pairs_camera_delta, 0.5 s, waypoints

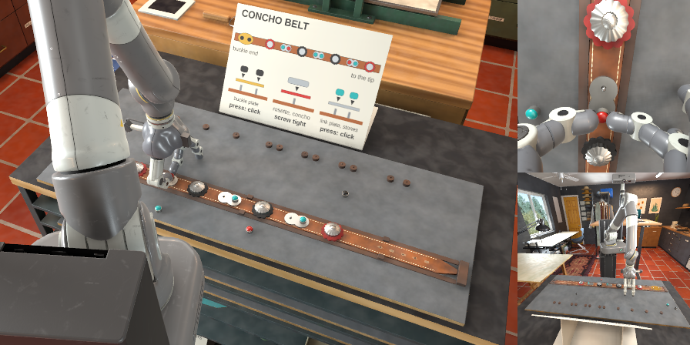R -214 7 1260, 0 69 73, 35 -68 64, 8, tips 0 -18 158, 30 95 177, 0 13 160, -30 94 177. Base. Camera 958, 1 -69 -73

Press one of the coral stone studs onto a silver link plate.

position x=+0 y=+6 z=+6 rotation rx=+0.1 ry=+0.0 rz=+0.1 grip=-8 thumb thumb_x=+0 thumb_y=+7 thumb_z=-4 index index_x=+0 index_y=+0 index_z=+0 middle middle_x=+0 middle_y=-10 middle_z=-5 ring ring_x=+0 ring_y=+0 ring_z=+0 | base forward=+0 left=+0 turn_left=+0.0
